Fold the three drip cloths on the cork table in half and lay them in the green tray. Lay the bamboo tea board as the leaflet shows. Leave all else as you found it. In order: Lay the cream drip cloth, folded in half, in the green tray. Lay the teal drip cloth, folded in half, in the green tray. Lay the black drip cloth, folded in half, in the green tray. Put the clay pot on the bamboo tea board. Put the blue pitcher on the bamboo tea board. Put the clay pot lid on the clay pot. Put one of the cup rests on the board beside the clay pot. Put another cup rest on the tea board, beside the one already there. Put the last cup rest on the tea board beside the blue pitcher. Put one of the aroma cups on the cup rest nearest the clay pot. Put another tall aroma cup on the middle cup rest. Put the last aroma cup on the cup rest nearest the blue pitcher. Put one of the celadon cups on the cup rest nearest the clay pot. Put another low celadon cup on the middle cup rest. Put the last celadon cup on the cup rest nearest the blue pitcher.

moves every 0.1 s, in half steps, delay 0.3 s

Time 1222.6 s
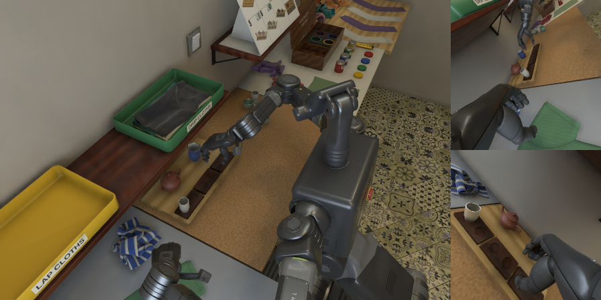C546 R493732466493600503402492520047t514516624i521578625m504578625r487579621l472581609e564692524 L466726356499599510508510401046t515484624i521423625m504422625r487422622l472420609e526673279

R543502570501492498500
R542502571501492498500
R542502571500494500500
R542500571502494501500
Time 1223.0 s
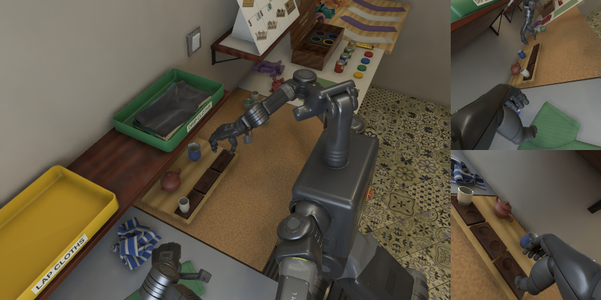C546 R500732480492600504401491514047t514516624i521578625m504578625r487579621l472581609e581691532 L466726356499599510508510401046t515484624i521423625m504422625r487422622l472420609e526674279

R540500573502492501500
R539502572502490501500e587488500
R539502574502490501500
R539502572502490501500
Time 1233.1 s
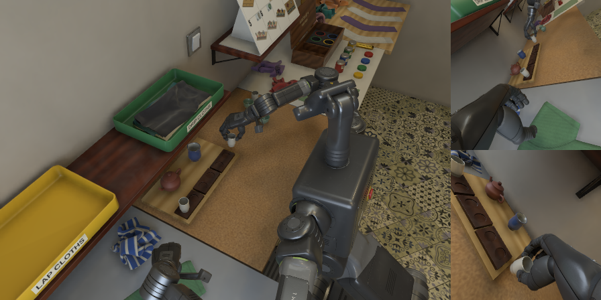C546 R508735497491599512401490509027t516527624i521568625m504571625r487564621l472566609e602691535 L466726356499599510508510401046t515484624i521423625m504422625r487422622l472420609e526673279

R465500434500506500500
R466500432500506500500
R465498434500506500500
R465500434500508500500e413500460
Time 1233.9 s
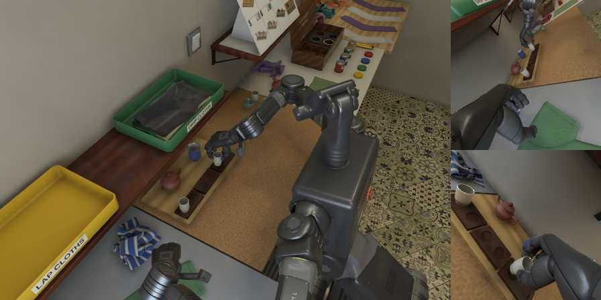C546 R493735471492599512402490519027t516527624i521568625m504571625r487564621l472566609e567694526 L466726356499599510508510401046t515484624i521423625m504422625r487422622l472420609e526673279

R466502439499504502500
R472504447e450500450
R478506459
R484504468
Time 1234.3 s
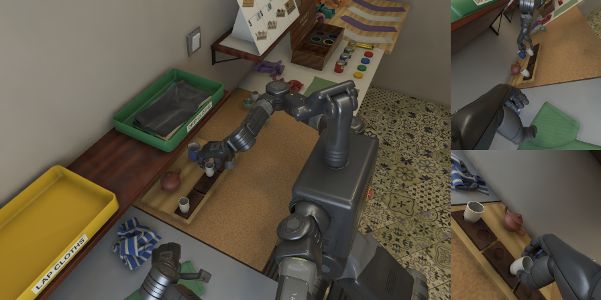C546 R486736458493599513403490524027t516527624i521568625m504571625r487564621l472566609e552695516 L466726356499599510508510401046t515484624i521423625m504422625r487422622l472420609e526674279

R490504480
hold
hold
hold
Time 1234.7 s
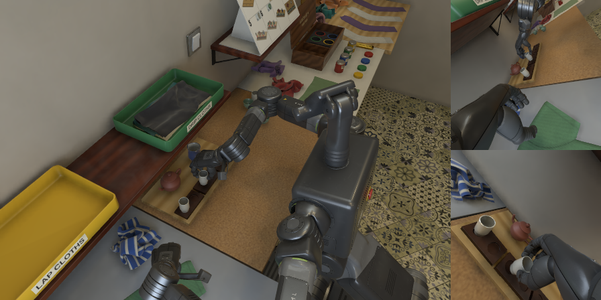C546 R481737449493599513404490525027t516527624i521568625m504571625r487564621l472566609e544695508 L466726356499599510508510401046t515484624i521423625m504422625r487422622l472420609e526673279

R503498500
hold
hold
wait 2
R503496502
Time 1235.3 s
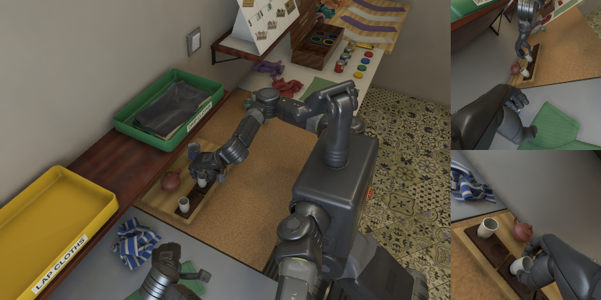C546 R480738448492599513404489525027t516527624i521568625m504571625r487564621l472566609e543696507 L466726356499599510508510401046t515484624i521423625m504422625r487422622l472420609e526673279

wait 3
R502500501
R502502501
R502506501
R504506501
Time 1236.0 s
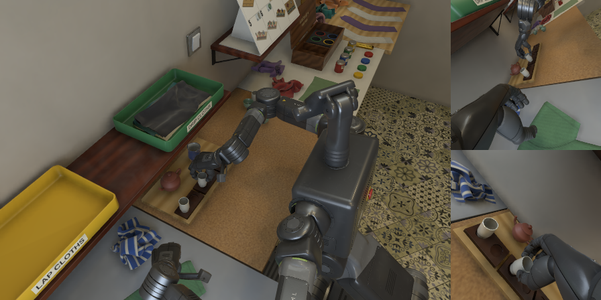C546 R480738448492599513404489525027t516527624i521568625m504571625r487564621l472566609e544696507 L466726356499599510508510401046t515484624i521423625m504422625r487422622l472420609e526673279

R504506501
R503504500
R502504501
hold
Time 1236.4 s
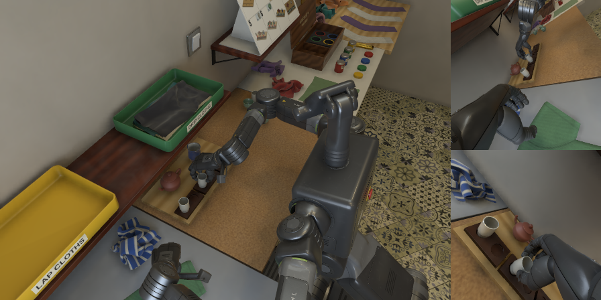C546 R480739448492599513404489525027t516527624i521568625m504571625r487564621l472566609e544696507 L466726356499599510508510401046t515484624i521423625m504422625r487422622l472420609e526673279

hold
hold
hold
R502500501t500507498i500496499m500498499
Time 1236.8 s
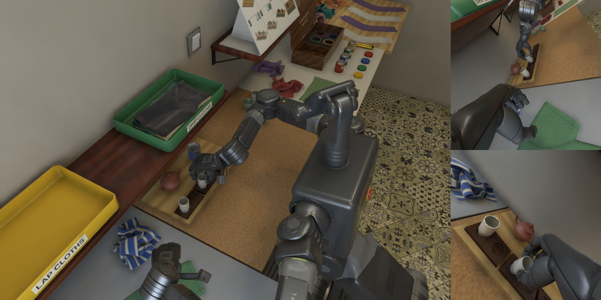C546 R480740448492599513404489525027t516527624i521568625m504571625r487564621l472566609e544697507 L466726356499599510508510401046t515484624i521423625m504422625r487422622l472420609e526673279

Rt500499500i500499500m500499500
Ri500501500m500501500r500501500l500501500
Rt500499500i500502500m500502500r500502500l500502500
Ri500501500m500501500
Rt500499500i500501500m500501500r500502500l500502500
Rt500497500i500502500m500503500r500503500l500503500
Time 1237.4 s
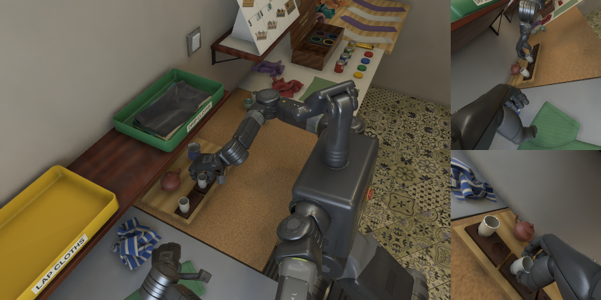C546 R480740448492599513404489525030t516525624i522570625m504572625r487565621l472566609e544697507 L466726356499599510508510401046t515484624i521423625m504422625r487422622l472420609e526673279

Rm500502500
Rt500496500m500501500r500504500l500503500
Rm500498500r500505500l500506500
Rt500496500i499503500m500501500r500507500l500508500
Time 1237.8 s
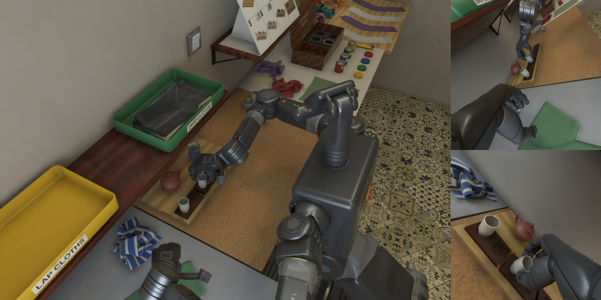C546 R480740448492599513404489525034t515524624i522572625m504574625r487568621l472569609e544697507 L466726356499599510508510401046t515484624i521423625m504422625r487422622l472420609e526673279

R503496500
hold
Ri500501500
Rt500497500i500502500m500502500r500502500l500502500
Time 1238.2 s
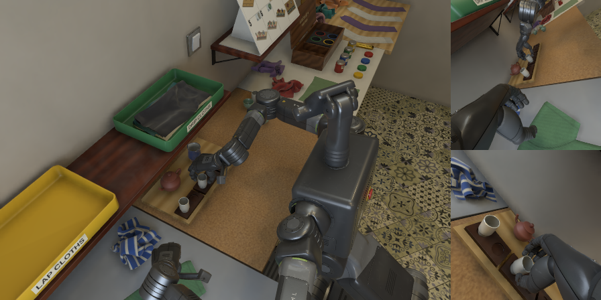C546 R480740448492599513404489525039t515520624i521574625m504575625r487574621l472576609e544697507 L466726356499599510508510401046t515484624i521423625m504422625r487422622l472420609e526673279

Ri500502500r500502500
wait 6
R503478502i500501500r500501500l500501500
R504462505500502500500
R509456514500504500500
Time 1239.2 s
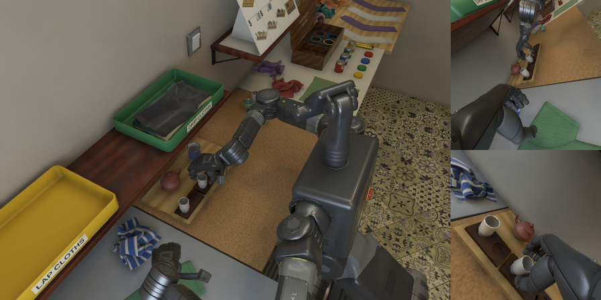C546 R480740448492599513404489525046t515516624i521577625m504578625r487578621l472580609e544697507 L466726356499599510508510401046t515484624i521423625m504422625r487422622l472420609e526673279

R518468526500506500500
R536478549499508502500e534484538
R547486568499508502500
R554490581499510502500
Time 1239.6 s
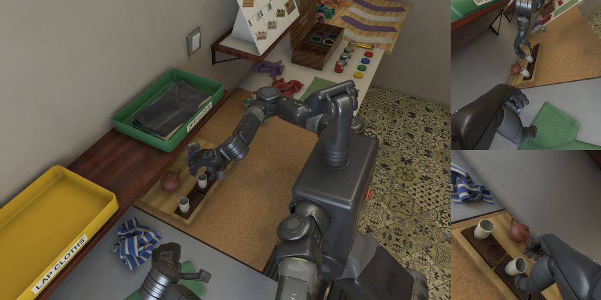C546 R481734449493599513404490526047t515516624i521578625m504578625r487579621l472580609e544694508 L466726356499599510508510401046t515484624i521423625m504422625r487422622l472420609e526673279

R553494582499510502500
R550496577500510503500
R545498574500510503500e571496546
R543500572500510500500e570494540
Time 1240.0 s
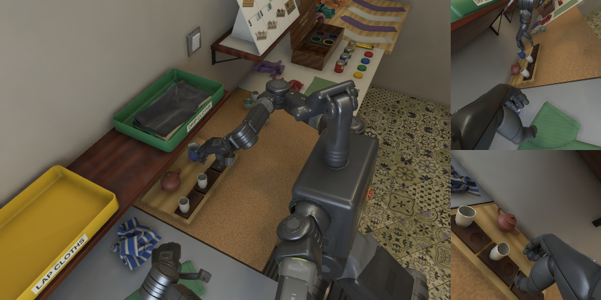C546 R490731462492599512406489532047t515516624i521578625m504578625r487579621l472580609e553693517 L466726356499599510508510401046t515484624i521423625m504422625r487422622l472420609e526673279

R540500573500510500500e572494537
R542500574500510500500e576498532
R540500573500512500500e576498529
R540502573500512500500e578498526
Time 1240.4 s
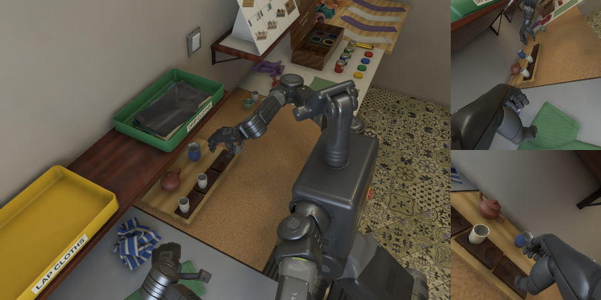C546 R498731477492599513409487539047t515516624i521578625m504578625r487579621l472580609e568693527 L466726356499599510508510401046t515484624i521423625m504422625r487422622l472420609e526674279

R539502574500510500500
R538502576499510502500
R538502576499512502500
R539502574499512502500
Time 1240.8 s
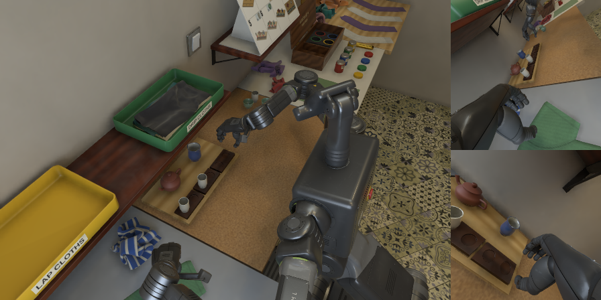C546 R506732491492599513412487545047t515516624i521578625m504578625r487579621l472580609e583692532 L466726356499599510508510401046t515484624i521423625m504422625r487422622l472420609e526673279

R539502574500510500500
R536502575500510500500
R536502575502512501500
R535502576500512503500
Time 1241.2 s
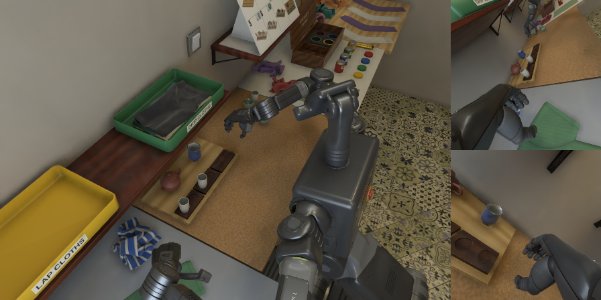C546 R513733506493599513415487552047t515516624i521578625m504578625r487579621l472580609e599692535 L466726356499599510508510401046t515484624i521423625m504422625r487422622l472420609e526673279

R535504576500512503500
R532502577499512502500e560484493
R532504577499512502500
R530502580499512502500
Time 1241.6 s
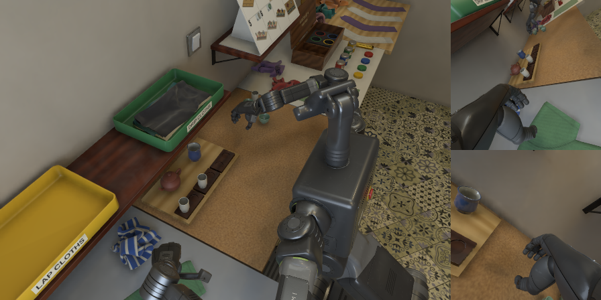C546 R520733521493599514420486558047t515516624i521578625m504578625r487579621l472580609e613691535 L466726356499599510508510401046t515484624i521423625m504422625r487422622l472420609e526673279

R528504579499512502500
R527502580500512503500
R526504579500512503500
R523504580502512501500
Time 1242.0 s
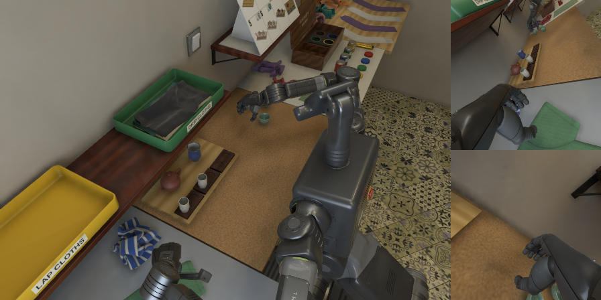C546 R526734536493599513425486564047t515516624i521578625m504578625r487579621l472580609e624689533 L466726356499599510508510401046t515484624i521423625m504422625r487422622l472420609e526673279

R523504580500514500500
R521504578499514502500
R523504580500512503500
R521504578500510503500
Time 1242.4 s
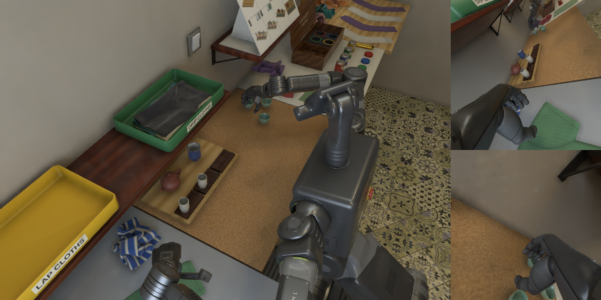C546 R531735551493599514430485570047t515516624i521578625m504578625r487579621l472580609e630689532 L466726356499599510508510401046t515484624i521423625m504422625r487422622l472420609e526673279

R520502580502510501500
R517502580500510500500
R515504576500510500500
R514504571500510500500
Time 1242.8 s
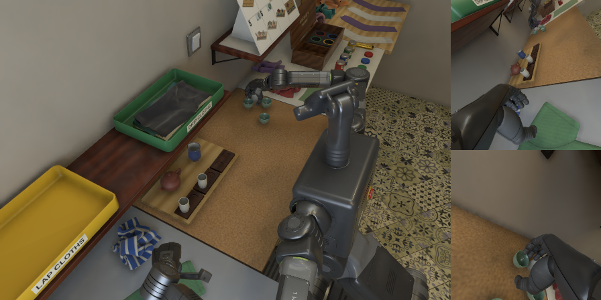C546 R535736567493599514436485576047t515516624i521578625m504578625r487579621l472580609e633688531 L466726356499599510508510401046t515484624i521423625m504422625r487422622l472420609e526673279

R510504560502508501500
R508500546
R505500534502504501500
R502498517
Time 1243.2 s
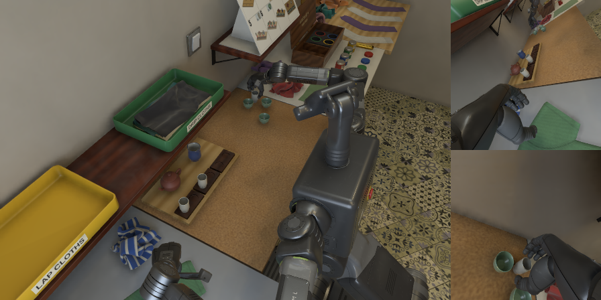C546 R538737582494599514441485580047t515516624i521578625m504578625r487579621l472580609e631689531 L466726356499599510508510401046t515484624i521423625m504422625r487422622l472420609e526673279

hold
hold
hold
hold
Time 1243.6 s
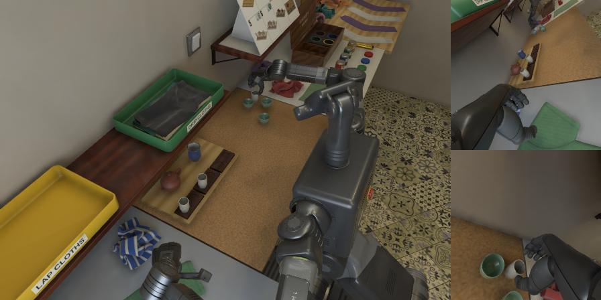C546 R539737588494599515443484581047t515516624i521578625m504578625r487579621l472580609e629690532 L466726356499599510508510401046t515484624i521423625m504422625r487422622l472420609e526673279

hold
hold
hold
R498500499
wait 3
R500502500
R500506500
R500512500
R500516500i500499500r500499500
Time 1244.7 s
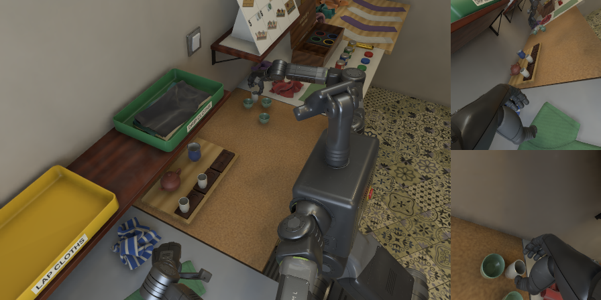C546 R539738588494599515443484581047t515516624i521578625m504578625r487579621l472580609e629690532 L466726356499599510508510401046t515484624i521423625m504422625r487422622l472420609e526673279

R500520500
R501520498
R500518497
R498514499l501499500
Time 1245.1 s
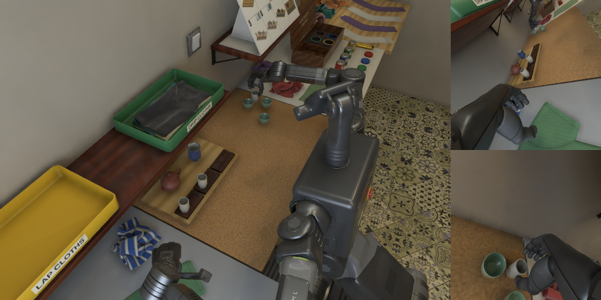C546 R538740588494599515443484581047t515516624i521578625m504578625r487579621l472580609e629690532 L466726356499599510508510401046t515484624i521423625m504422625r487422622l472420609e526673279

R500512500
R500508500
hold
hold
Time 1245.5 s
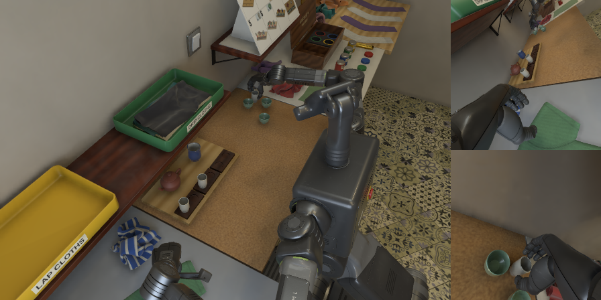C546 R538744588494599515443484581046t515516624i521577625m504578625r487578621l472580609e629691532 L466726356499599510508510401046t515484624i521423625m504422625r487422622l472420609e526673279

hold
Rt500501500i500499500r500497500l500498500
Rt500506500i500497500m500498500
Rt500502500i500498500r500498500
Rt500503500i500498500l500499500
Rt500508499i500495499m500497499
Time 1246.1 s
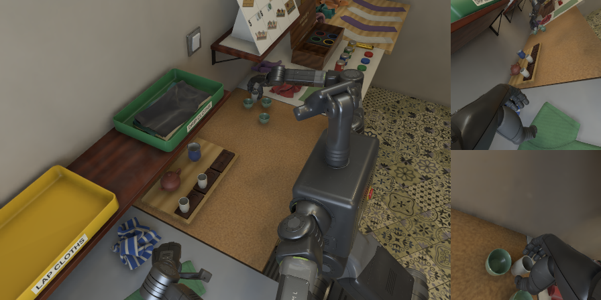C546 R538745588494599515443484581046t515516624i521577625m504578625r487576621l473579609e629691532 L466726356499599510508510401046t515484624i521423625m504422625r487422622l472420609e526673279

Rt500501500i500499500m500499500
Rt500505500i500497500m500498500r500497500l500497500
Rt500498500i500501500m500501500
Rt500504500i500498500m500499500r500495500l500495500
Rt500500501m500498500r500498500l500499500
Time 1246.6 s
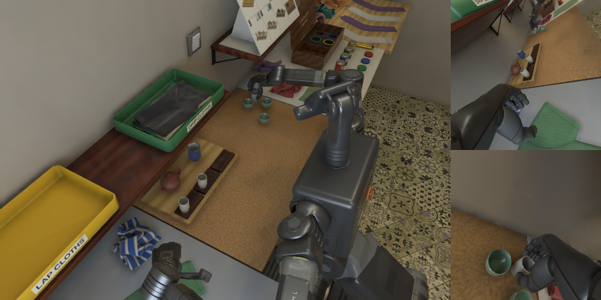C546 R538745588494599515443484581034t515524624i521572625m504574625r487575621l473577609e629691532 L466726356499599510508510401046t515484624i521423625m504422625r487422622l472420609e526673279

Ri500497500m500496500r500498500l500498500
Ri500499500m499500500
Rt500507499i500497500m500499500
Rt501512497i500495499m500498499
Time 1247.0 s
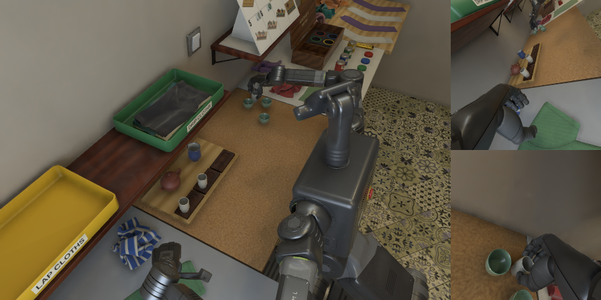C546 R538745588494599515443484581033t515525624i521571625m504574625r487571621l473573609e629691532 L466726356499599510508510401046t515484624i521423625m504422625r487422622l472420609e526673279

Rt501513497i500494499m500496499r500496500l500495500
Rt500508498i500494499r500495500
Rm500495499
Rt500508498
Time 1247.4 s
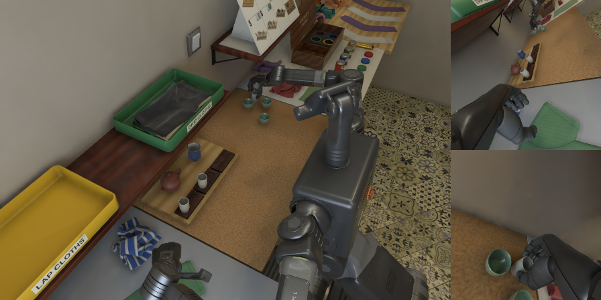C546 R538745588494599515443484581029t515527624i521570625m504573625r487570621l473572609e629691532 L466726356499599510508510401046t515484624i521423625m504422625r487422622l472420609e526673279

Rl500499500
Rt501509498
Rt501510498
Ri500495499
Rt500511497i499494499m501495499r500499500
hold
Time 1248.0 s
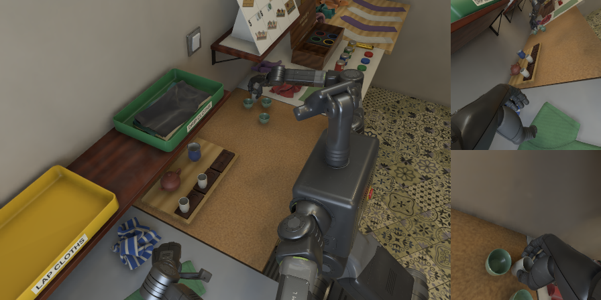C546 R538745588494599515443484581027t515528624i521568625m503572625r487565621l472567609e629691532 L466726356499599510508510401046t515484624i521423625m504422625r487422622l472420609e526673279

Rm501494499
Rt501511497
hold
R500496500
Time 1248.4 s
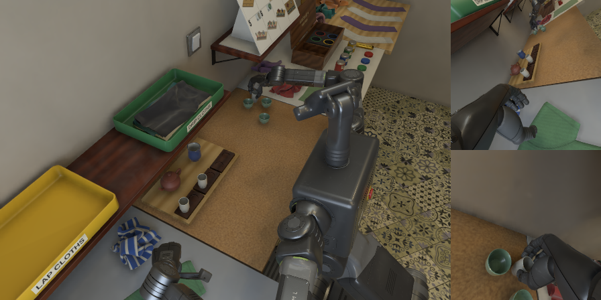C546 R538745588494599515443484581027t515528624i521568625m504572625r487564621l472567609e629691532 L466726356499599510508510401046t515484624i521423625m504422625r487422622l472420609e526673279

R501484498
R502470497
R503454490500498500500
R504448478500494500500
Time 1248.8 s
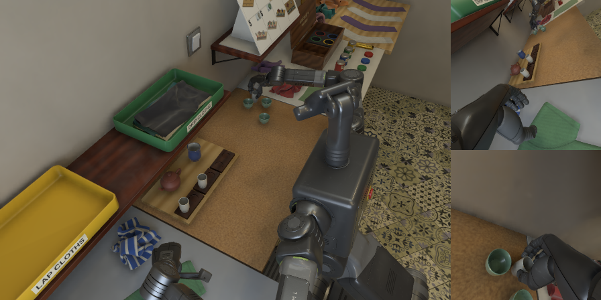C546 R538745588494599515443484581027t515528624i521568625m504572626r487564621l472567609e629691532 L466726356499599510508510401046t515484624i521423625m504422625r487422622l472420609e526673279

R503454460502490501500
R501470446503490500500
R495484436502490501500t501510497
R489492434500490500500
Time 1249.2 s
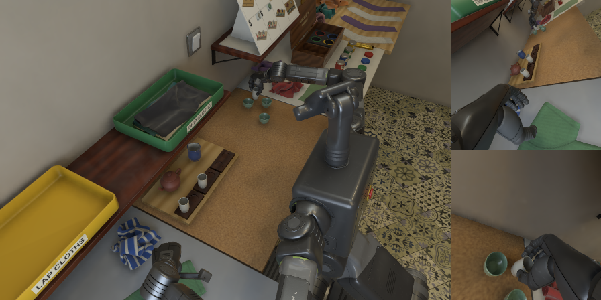C546 R539738586493599515442484580027t515528624i521568625m504572626r487564621l472567609e630690532 L466726356499599510508510401046t515484624i521423625m504422625r487422622l472420609e526673279

R488496433500490500500
R483498432500488500500t501512497i500494498
R482498431500488500500i500493498
R480498433498490499500t501513497m500494498
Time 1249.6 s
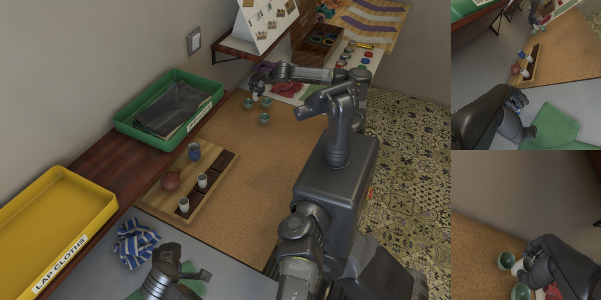C546 R538734574492598516437482576027t516528624i521568625m504572626r487564621l472567609e635688530 L466726356499599510508510401046t515484624i521423625m504422625r487422622l472420609e526673279

R479498432498490499500
R479498434498490499500e488496506
R476500435500490500500
R477498438500492500500
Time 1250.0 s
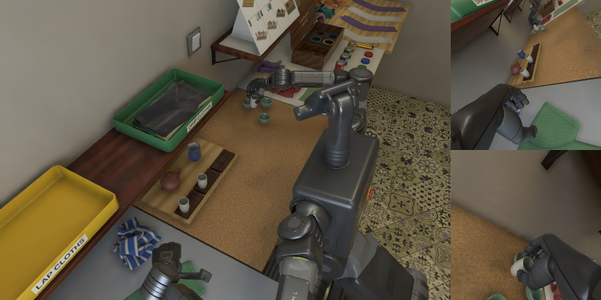C546 R535733561491598515432482571027t516528624i521567625m504572625r487564621l472567609e635688530 L466726356499599510508510401046t515484624i521423625m504422625r487422622l472420609e526673279

R478502436498492499500
R478500436498492499500
R476500435497490500500
R476500435498490499500
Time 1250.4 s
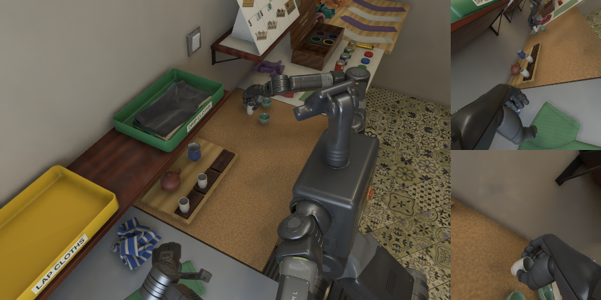C546 R530733548490598515427483566026t516528624i521567625m503571625r487564621l472567609e632688531 L466726356499599510508510401046t515484624i521423625m504422625r487422622l472420609e526673279

R478500436498490499500
R475500436500492500500
R474502438500492500500
R474502438500490500500e454502508
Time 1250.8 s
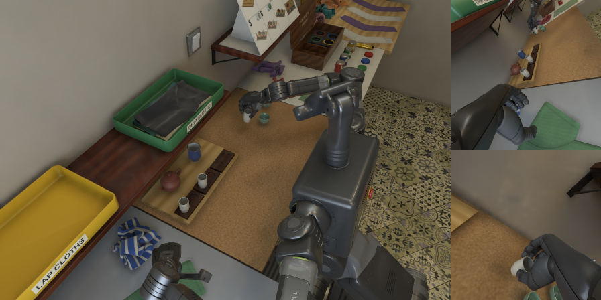C546 R526734535490599513423484562026t516528624i521567625m503571625r487564621l472567609e627689533 L466726356499599510508510401046t515484624i521423625m504422625r487422622l472420609e526673279

R476500439498490499500
R474498438498492499500
R471500438498492499500
R470502440500492500500t500512497m501494498
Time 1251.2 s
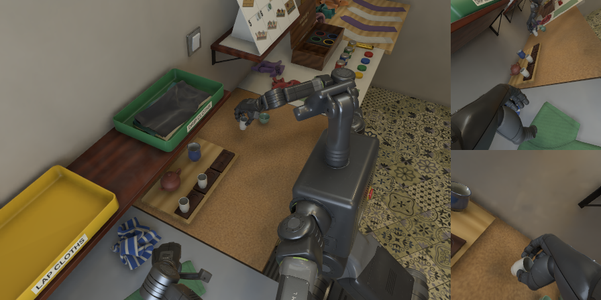C546 R521734523489599513420484557026t516528624i521567625m503571625r487564621l472567609e619691534 L466726356499599510508510401046t515484624i521423625m504422625r487422622l472420609e526673279

R470502440500492500500
R471500438500492500500
R471500438500492500500e435504496
R472500441500492500500e435502494
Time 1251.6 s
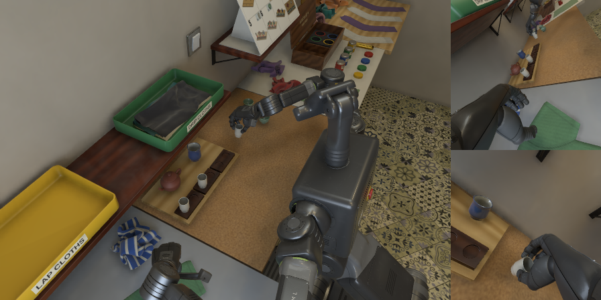C546 R515734511489599511416485553026t516528624i521567625m503571625r487564621l472567609e608692535 L466726356499599510508510401046t515484624i521423625m504422625r487422622l472420609e526674279

R470500440499492502500e433504490
R469500442499494502500e434508488
R469500442500494500500
R469500442500492500500
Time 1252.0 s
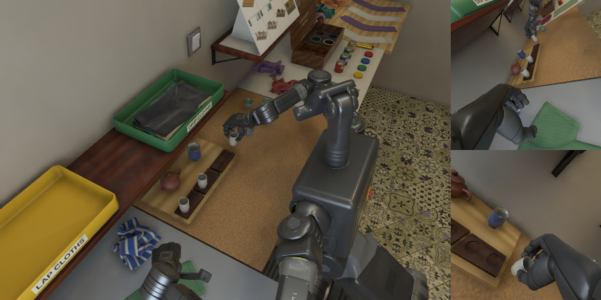C546 R509735499488599511414485548026t515528624i521567625m504571625r487564621l472567609e596693535 L466726356499599510508510401046t515484624i521423625m504422625r487422622l472420609e526673279

R469502442500492500500
R469502444
R473506450
R478508456499498502500e450504477
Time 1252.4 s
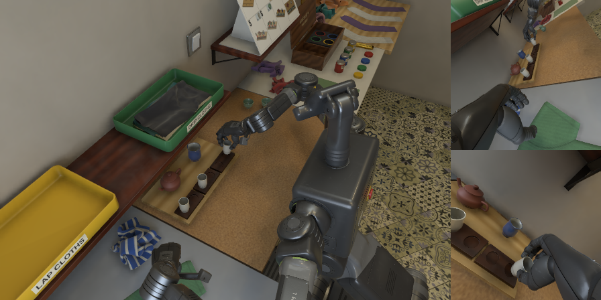C546 R503735487488599510411485544026t515528624i521567625m504571625r487564621l472567609e582695532 L466726356499599510508510401046t515484624i521423625m504422625r487422622l472420609e526673279

R484506468
R488504479
R496502489
hold
